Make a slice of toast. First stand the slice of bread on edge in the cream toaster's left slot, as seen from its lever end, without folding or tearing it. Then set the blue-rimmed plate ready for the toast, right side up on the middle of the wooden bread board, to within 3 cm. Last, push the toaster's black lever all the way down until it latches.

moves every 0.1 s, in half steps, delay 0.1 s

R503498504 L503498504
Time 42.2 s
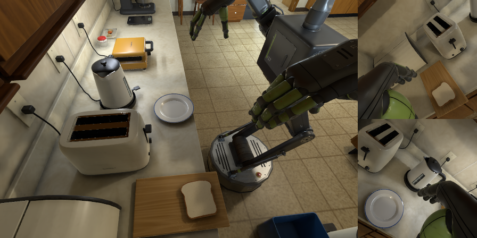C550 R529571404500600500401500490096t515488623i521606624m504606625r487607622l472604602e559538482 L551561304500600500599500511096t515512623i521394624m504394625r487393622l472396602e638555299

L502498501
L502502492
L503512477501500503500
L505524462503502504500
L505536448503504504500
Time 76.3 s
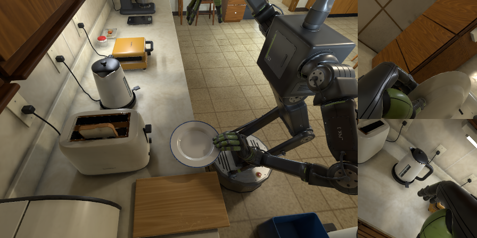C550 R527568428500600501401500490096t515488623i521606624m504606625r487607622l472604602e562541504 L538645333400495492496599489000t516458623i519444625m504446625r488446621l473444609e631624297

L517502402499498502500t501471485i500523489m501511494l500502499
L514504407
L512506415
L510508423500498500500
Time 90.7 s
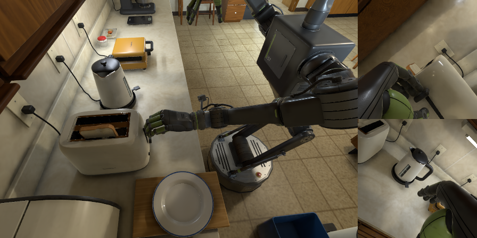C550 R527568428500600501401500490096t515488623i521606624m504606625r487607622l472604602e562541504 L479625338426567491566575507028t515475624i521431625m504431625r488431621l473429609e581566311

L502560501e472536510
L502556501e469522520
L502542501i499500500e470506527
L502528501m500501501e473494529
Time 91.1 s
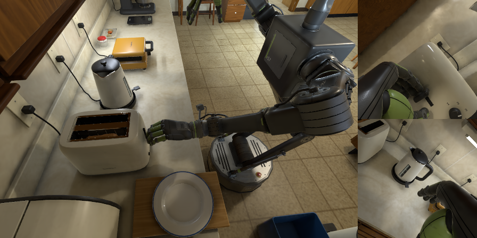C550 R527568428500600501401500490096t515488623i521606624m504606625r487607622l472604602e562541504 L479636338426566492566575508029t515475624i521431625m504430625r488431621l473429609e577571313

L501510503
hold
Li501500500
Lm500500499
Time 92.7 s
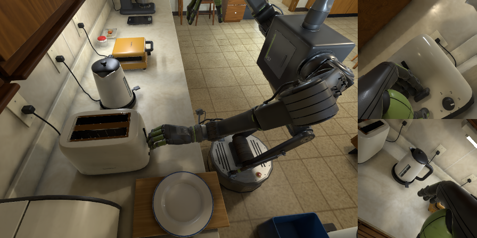C550 R527568428499600501401500490096t515488623i521606624m504606625r487607622l472604602e562541504 L479641338426566492566575508030t515475624i521431626m504430625r488431621l473429609e572570318

L499496502e502502496
L502496501501500498500i499502500m500503501e507504492
L502498501
Lm500502500
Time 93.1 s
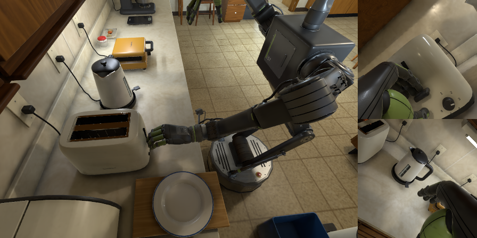C550 R527568428500600501401500490096t515488623i521606624m504606625r487607622l472604602e562542504 L479641338426566491566575508029t515475624i521431626m504430626r488431621l473429609e572569319

hold
Li500501499
hold
hold
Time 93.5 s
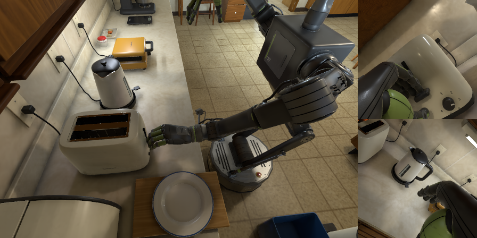C550 R527568428500600501401500490096t515488623i521606624m504606625r487607622l472604602e562541504 L478641338426566491566575508029t515475624i521431625m504430626r488431621l473429609e572569319

L504496502m501503499
L505486503e508496493
L510476503e518494483
L516466504i500500501m499500500e528492474
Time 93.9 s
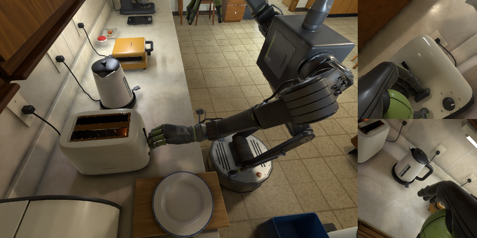C550 R527568428500600501401500490096t515488623i521606624m504606625r487607622l472604602e562541504 L479639338426567491566575508028t515475624i521432625m505433625r488431621l473429609e574568317

L519466506m499498500e527494476
L512478504i500499500e517498486
hold
hold
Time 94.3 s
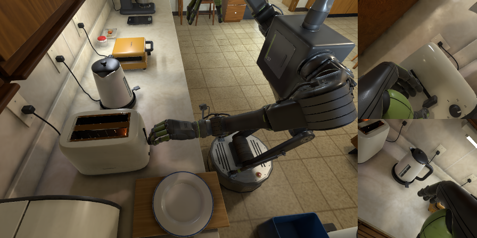C550 R527568428500600501401500490096t515488623i521606624m504606625r487607622l472604602e562542504 L482634338426567491566575508029t515475624i521432625m504431625r488431621l473429609e578568313

hold
hold
L512492504t500505500i500495500m500495500r500495500l500495500
L520484504t500517500i500484500m500483500r500483500l500483500e519502481
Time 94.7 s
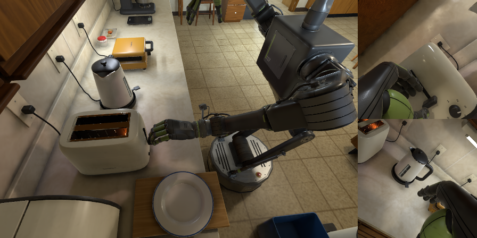C550 R527568428500600501401500490096t515488623i521606624m504606625r487607622l472604602e562542504 L482634338426567491566575508029t515475624i521431625m504431625r488431621l473429609e579567313

L534472500500502500500e539502466
L545464497500504500500t500504500i500496500m500496500r500496500l500496499e550490466
L553452490500506500500t500509500i500491500m500492500r500492500l500496499
L559444480500508500500t500519500i500482500m500482500r500482500l500487496
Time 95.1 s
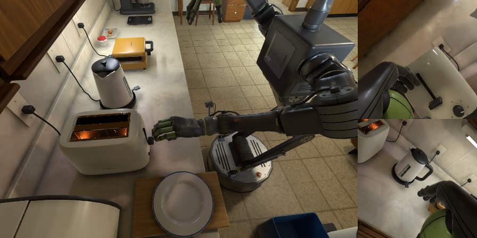C550 R527568428500600501401500490096t515488623i521606624m504606625r487607622l472604602e562541504 L489628338426567492566575507055t515488624i521418625m504418625r488417621l473416609e590565305

L562438470500512500500t500523499i500477499m500477500r500476500l500482494
L559438466500514500500t500517498m500483499l500488495
L552444467500514500500m500493500l499493496e608514465
L542454473500512500500
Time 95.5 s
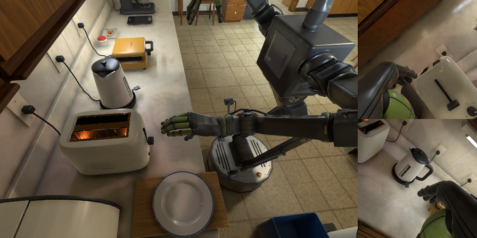C550 R527568428500600501401500490096t515488623i521606624m504606625r487607622l472604602e562541504 L502615330425567498567575501096t515511623i521395624m504395625r488394622l473401605e614566296

L530466482500508500500
L518478492500506500500
L508488498
L504494500
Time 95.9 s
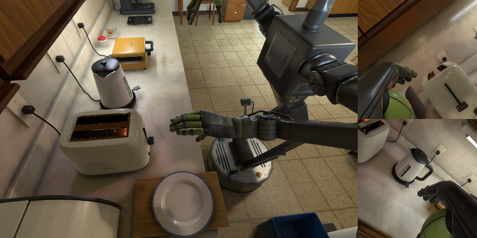C550 R527568428500600501401500490096t515488623i521606624m504606625r487607622l472604602e562542504 L508610327426567503567574497096t515512623i521395624m504394626r488393622l473399604e623569294

hold
hold
hold
hold
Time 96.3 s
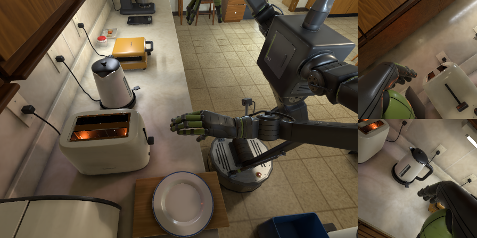C550 R527568428500600501401500490096t515488623i521606624m504606625r487607622l472604602e562541504 L508609326426567503567574497096t515512623i521395624m504394626r488393622l473399604e624569293

hold
L503496504
hold
hold
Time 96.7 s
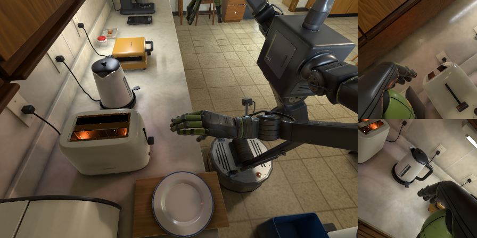C550 R527568428500600501401500490096t515488623i521606624m504606625r487607622l472604602e562541504 L508609326426567503567574497096t515512623i521395624m504394626r488393622l473399604e624569294

hold
hold
hold
hold
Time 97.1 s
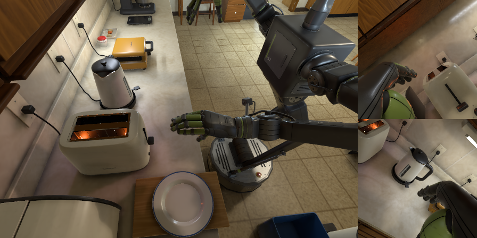C550 R527568428500600501401500490096t515488623i521606624m504606625r487607622l472604602e562541504 L508609326426567503567574497096t515512623i521395624m504394626r488393622l473399604e624569294

hold
hold
hold
hold
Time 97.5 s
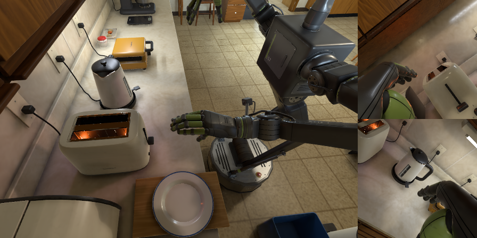C550 R527568428500600501401500490096t515488623i521606624m504606625r487607622l472604602e562541504 L508609326426567503567574497096t515512623i521395624m504394626r488393622l472398604e624569294

hold
hold
hold
hold
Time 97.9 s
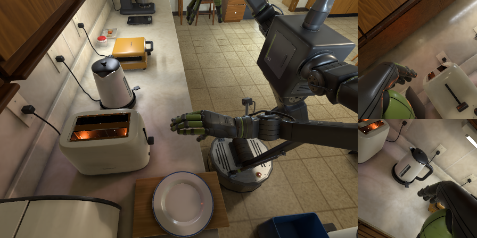C550 R527568428500600501401500490096t515488623i521606624m504606625r487607622l472604602e562541504 L508609326426567503567574497096t515512623i521395624m504394626r488393622l472398604e624569294

hold
hold
hold
hold
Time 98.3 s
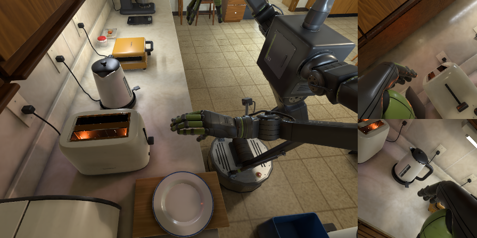C550 R527568428500600501401500490096t515488623i521606624m504606625r487607622l472604602e562541504 L508609326426567503567574497096t515512623i521395624m504394626r488393622l472398604e624569294

hold
hold
hold
hold
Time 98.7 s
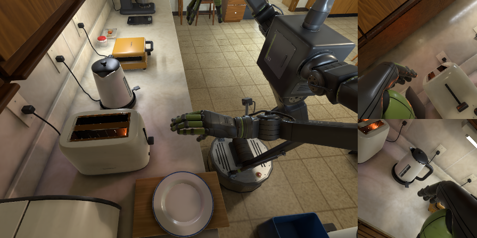C550 R527568428500600501401500490096t515488623i521606624m504606625r487607622l472604602e562541504 L508609326426567503567574497096t515512623i521395624m504394626r488393622l472398603e624569294

done
